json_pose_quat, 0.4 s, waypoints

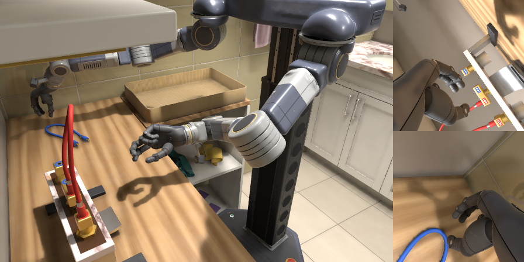R 568 -632 884, 0 0 -100, 49 -87 0, 31, tips 15 24 124, 24 70 126, 7 70 125, -10 40 66, -22 39 60. L 485 -24 961, 92 39 0, -39 92 1, 29, tips 15 -25 124, 24 -69 125, 7 -69 125, -10 -40 66, -21 -39 59. Base. Camera 804 583 1432, -55 -66 -50, -77 64 0
{"right": {"position": [0.568, -0.632, 0.884], "rotation": [0.000, -0.968, -0.252, -0.002], "gripper": 0.031, "thumb": [0.015, 0.024, 0.124], "index": [0.024, 0.070, 0.126], "middle": [0.007, 0.070, 0.125], "ring": [-0.010, 0.040, 0.066], "little": [-0.022, 0.039, 0.060]}, "left": {"position": [0.485, -0.024, 0.961], "rotation": [0.694, -0.137, 0.692, 0.141], "gripper": 0.029, "thumb": [0.015, -0.025, 0.124], "index": [0.024, -0.069, 0.125], "middle": [0.007, -0.069, 0.125], "ring": [-0.010, -0.040, 0.066], "little": [-0.021, -0.039, 0.059]}, "base": [0.000, 0.000, 0.000]}

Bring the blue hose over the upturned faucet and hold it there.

{"right": {"position": [0.568, -0.631, 0.882], "rotation": [0.000, -0.969, -0.248, -0.002], "gripper": 0.032, "index": [0.024, 0.069, 0.126], "little": [-0.021, 0.039, 0.059]}, "left": {"position": [0.485, -0.023, 0.960], "thumb": [0.014, -0.025, 0.124], "ring": [-0.010, -0.040, 0.065]}}
